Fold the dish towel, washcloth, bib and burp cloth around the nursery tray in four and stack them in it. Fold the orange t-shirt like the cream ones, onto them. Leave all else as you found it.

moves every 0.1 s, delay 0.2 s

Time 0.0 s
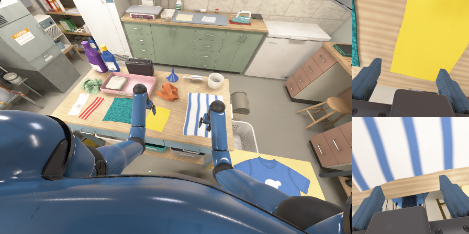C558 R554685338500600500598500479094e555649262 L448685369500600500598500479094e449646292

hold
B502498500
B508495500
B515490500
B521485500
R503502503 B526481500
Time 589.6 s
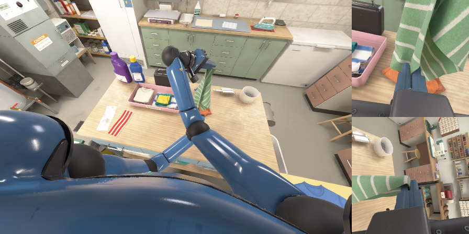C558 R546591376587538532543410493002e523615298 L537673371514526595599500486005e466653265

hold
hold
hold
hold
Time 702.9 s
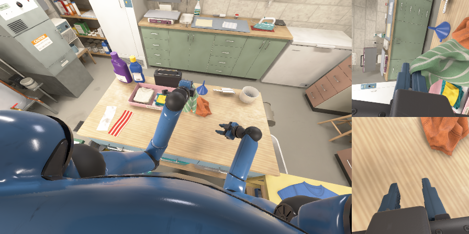C558 R570679334460575553560477577039e558655234 L520613368534540585491591461006e468650276

R481490503507506515500
R480490504507506515500
R479490504507506514500
R480491505506505513500
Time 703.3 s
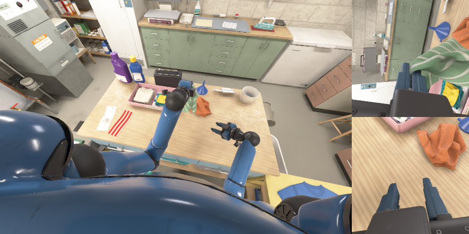C558 R561674336450558564571485569042e555655229 L520613368534540585491591461006e468650276

R480492505506505513503
R481492504506505512500
R482493504505504511500
R484494504504503510500
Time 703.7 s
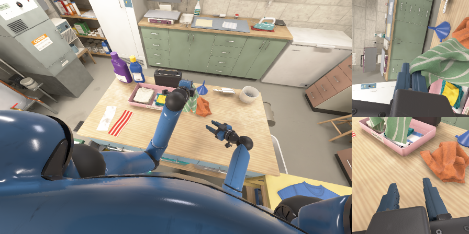C558 R552670338446542573578494562042e552655223 L520613368534540585491591461006e468650276

R487495503504503508500
R493497502
R498499500
R500499500500500501500
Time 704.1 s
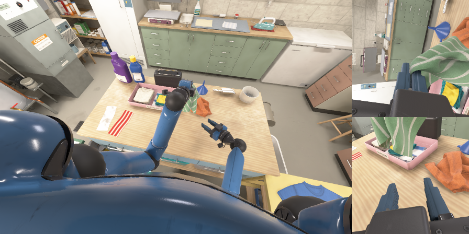C558 R547668340445532577581499558045e552654220 L520613368534540585491591461006e468650277

hold
hold
hold
hold
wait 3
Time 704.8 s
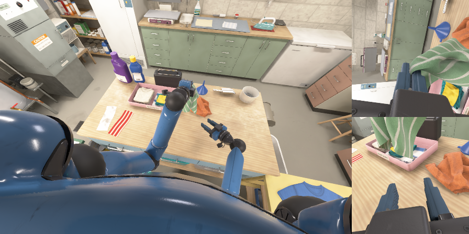C558 R547668340445531577581500558045e552654220 L520613368534540585491591461006e468650276

hold
hold
hold
hold
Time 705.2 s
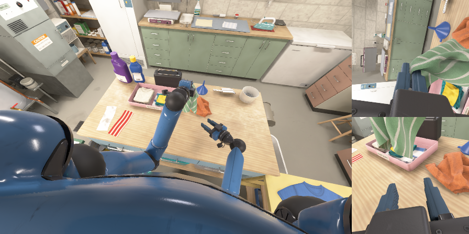C558 R547668340445531577581500558045e552654220 L520613368534540585491591461006e468650276

hold
hold
hold
hold
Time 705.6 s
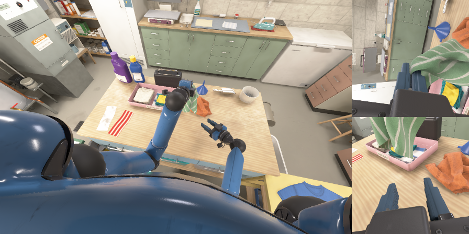C558 R547668340445531577581500558045e552654220 L520613368534540585491591461006e468650276

hold
hold
hold
hold
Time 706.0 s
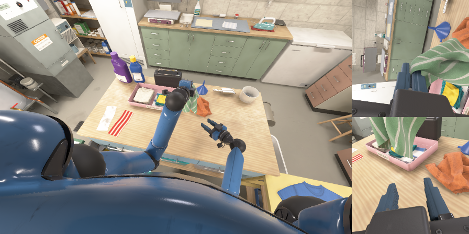C558 R547668340445531577581500558045e552654220 L520613368534540585491591461006e468650276

hold
hold
hold
hold
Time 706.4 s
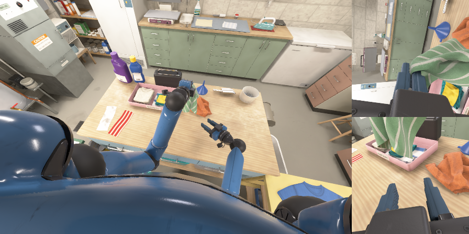C558 R547668340445531577581500558045e552654220 L520613368534540585491591461006e468650276

hold
hold
hold
hold
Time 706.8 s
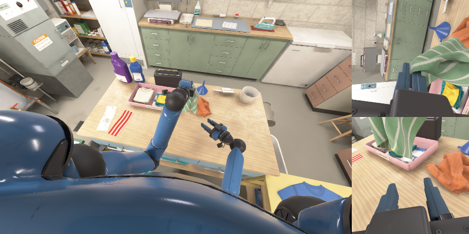C558 R547668340445531577581500558045e552654220 L520613368534540585491591461006e468650276

hold
hold
hold
hold
hold
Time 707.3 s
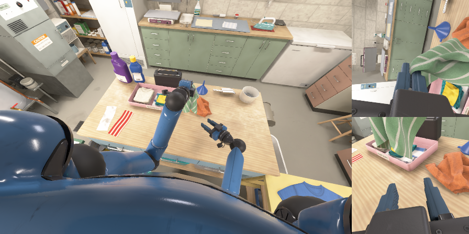C558 R547668340445531577581500558045e552654220 L520613368534540585491591461006e468650276

hold
hold
hold
hold
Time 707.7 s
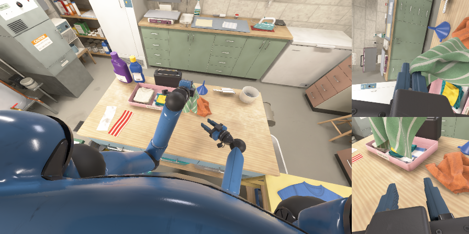C558 R547668340445531577581500558045e552654220 L520613368534540585491591461006e468650276

hold
hold
hold
hold
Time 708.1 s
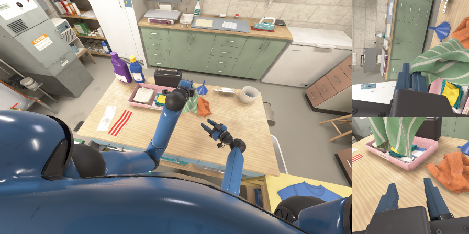C558 R547668340445531577581500558045e552654220 L520613368534540585491591461006e468650276

hold
hold
hold
hold
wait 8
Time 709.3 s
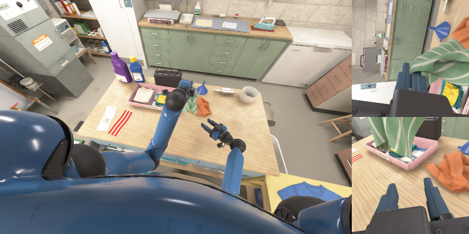C558 R547668340445531577581500558045e552654220 L520613368534540585491591461006e468650276

hold
R498499504
R496498510501500500503
R494498513501499500500
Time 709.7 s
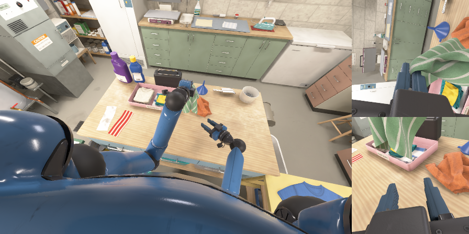C558 R546668341445531577581500558045e552654220 L520613368534540585491591461006e468650277

R494498515501499501500
R493498517501499501500
R491498517501499501500
R491499517501499501500
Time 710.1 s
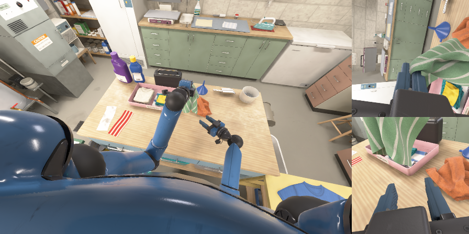C558 R543667348443529577580500560048e554655226 L520613368534540585491591461006e468650276

R490499518502499501500
R490499518
R489500517501500500503
R489501516
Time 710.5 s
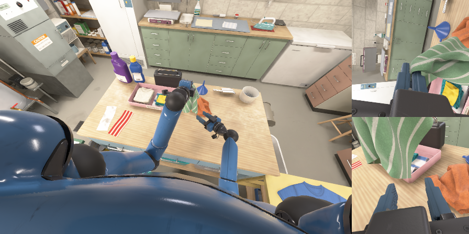C558 R538667356442527577580500560048e556655232 L520613368534540585491591461006e468650277

R489503515
R490504513
R491505512
R491505510
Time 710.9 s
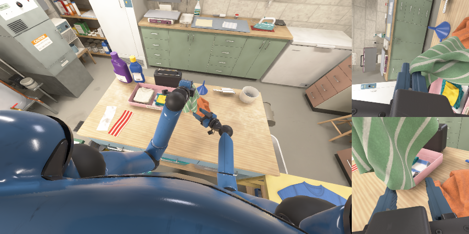C558 R534668362442527577580500560051e557655238 L520613368534540585491591461006e468650276

R493504508
R496502504
hold
hold
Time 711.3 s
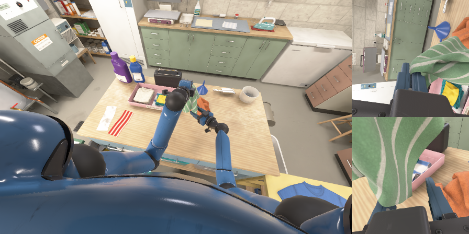C558 R531670366442527577580500560051e557654241 L520613368534540585491591461006e468650276

R500500499500500500485
R500500500
hold
hold
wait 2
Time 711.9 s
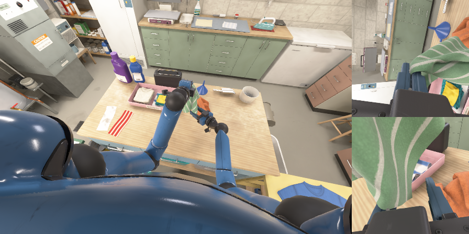C558 R531670366442527577580500560040e557654241 L520613368534540585491591461006e468650276

R500499499500500500486
hold
R500500500
hold
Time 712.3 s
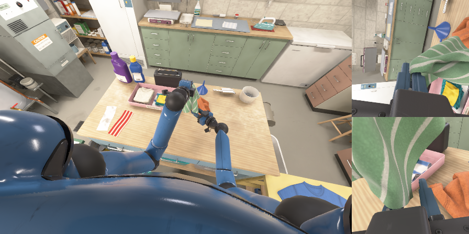C558 R531670366442527577580500560022e557654241 L520613368534540585491591461006e468650276

hold
R500500500500500500478
hold
hold
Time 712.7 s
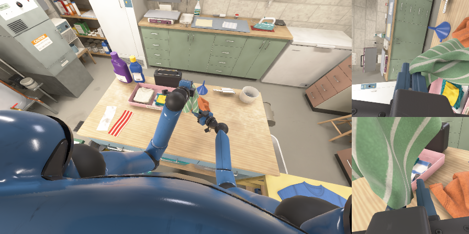C558 R531670366442527577580500560006e557654241 L520613368534540585491591461006e468650276

hold
hold
hold
hold
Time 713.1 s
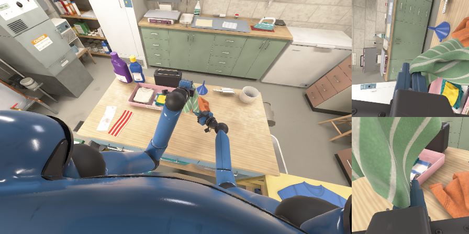C558 R531670366442527577580500560006e557654241 L520613368534540585491591461006e468650277

hold
hold
hold
hold
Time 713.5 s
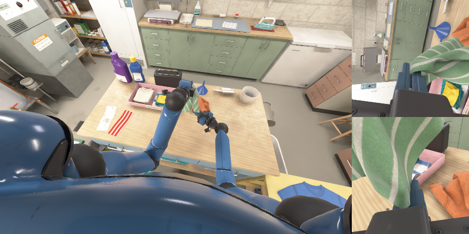C558 R531670366442527577580500560006e557654241 L520613368534540585491592461006e468650276

hold
hold
hold
hold
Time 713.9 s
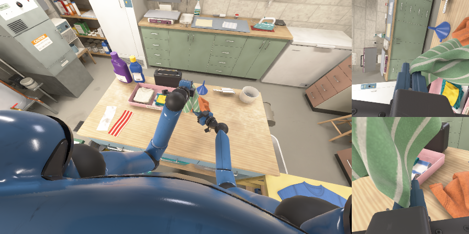C558 R531670366442527577580500560006e557654241 L520613368534540585491592461006e468650276

hold
hold
hold
hold
hold
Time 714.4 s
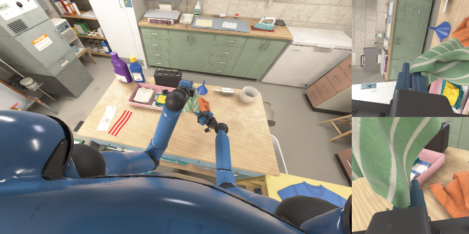C558 R531670366442527577580500560006e557654241 L520613368534540585491592461006e468650276

hold
hold
R500499499499500501500
R503496498497500504500 L495500500
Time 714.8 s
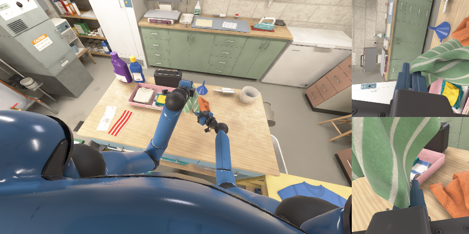C558 R531670366442527577580500560006e557654241 L520613368534540585491592461006e468650276

R505494497495501507500 L491500501499500500500
R506491496493502509500 L488500501499501500500
R507490496491503511500 L486500501499501500500
R508489496490503512500 L484501501498501500500
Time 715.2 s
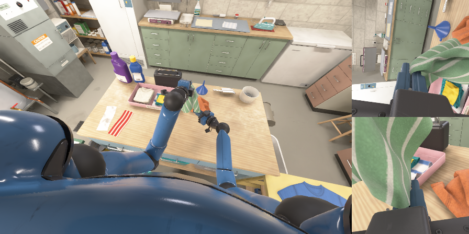C558 R532668365441527576580509559006e557654241 L517613368535541585491591460006e466650276

R508487495490503513500 L484502501
R508485495489503513500 L484502501499501499500
R508485495489503513500 L484502501499501499500
R507484495489503514500 L485502501499501500500
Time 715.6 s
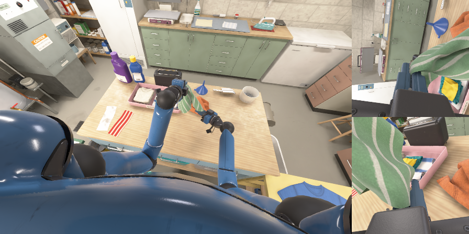C558 R536663363439527575579533552006e558654241 L510614369536542583490590458006e463651276

R506483495489503514500 L486503501498501500500
R505482496488503514500 L486504500498502500500
R505482496488503514500 L486504500498502499500
R505482496488502513500 L487505500498502499500
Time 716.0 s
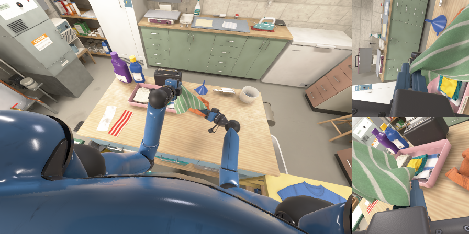C558 R539655361437527573570560538006e558654242 L503615369539544581490589456006e460652276

R504481496488502513500 L487507499498503499500
R504479496488503513500 L488509499497503499500
R504479495488503513500 L488510499497503499500
R504479495488503513500 L488511498497503498500
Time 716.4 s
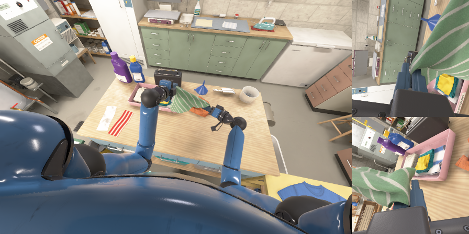C558 R541648359434528570559577525006e559654244 L498618369542546578489588454006e457652274

R504478496488502513500 L489512498498503498500
R503477497488502513500 L490513498498502499500
R503477497488503512500 L490513498498502499500
R503479497490503511500 L491512498498502499500
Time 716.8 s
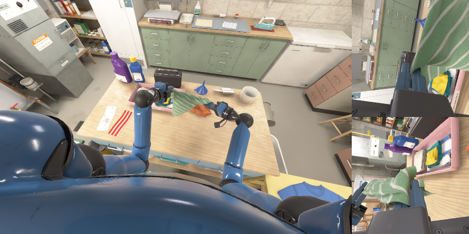C558 R543638357432528568543590507006e561653248 L493623368547548574489586451006e454653271

R502481497491502510500 L492512498498502499505
R502485497492502508500 L493509498498502500500
R503487498494502507500 L494507499499501500519
R504490499496501506500
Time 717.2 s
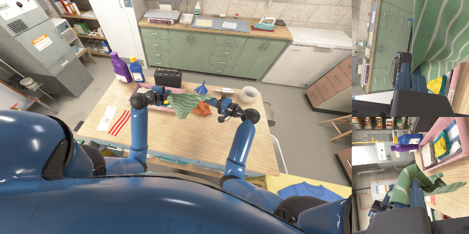C558 R543629356430528566528595490006e563652252 L490629367550550571488585448006e452654268

R505492500496501504500 L496501500500500500529
R502494499496501504500 L498498498
R500494499496501504500 L498497497
R499492500495500504500 L496494493
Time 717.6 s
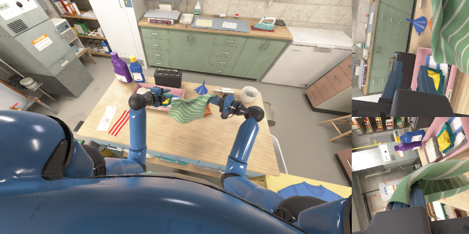C558 R544625355429527565521596483006e564652253 L488630367551550570488585448035e452654267

R499491500495500504500 L493492490
R500492499495500505500 L492491489
R500491499494501505500 L491490488499500500503
R501491499493501505500 L491491487
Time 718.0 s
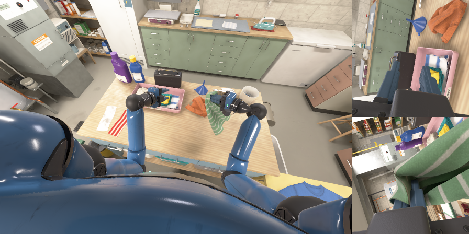C558 R544622355427527563514596475006e565651256 L486627364551550570488585448035e451654266

R501491498493500506500 L492492488500500500504
R501490498494500506500 L493494490499500500500
R500489499494501506500 L495496492498500499500
R501489499493501506500 L498498495495501496500
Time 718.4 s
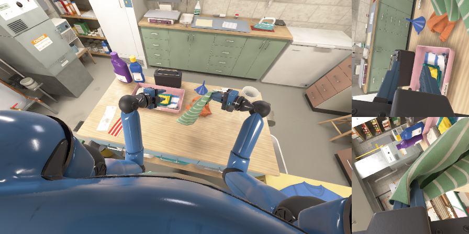C558 R544618355425527561506594465006e566650259 L482624358551551570488584447039e450654265

R501490499493500506500 L500501497492501493500
R501490499493500506500 L502503498489501491500
R500490499492501506500 L503505498487502489503
R501489499492501506500 L503507497486502489500
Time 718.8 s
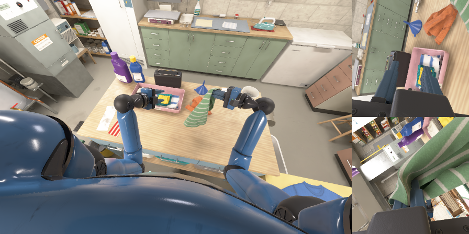C558 R545613354424527559497589455006e568648263 L481623356555553564494580440039e450654268

R501489498492501506500 L503508497486502489500
R500490498492501506500 L504510497486502488500
R500490498492501506500 L505512497486502488500
R501490498491501506500 L506514497486502489500
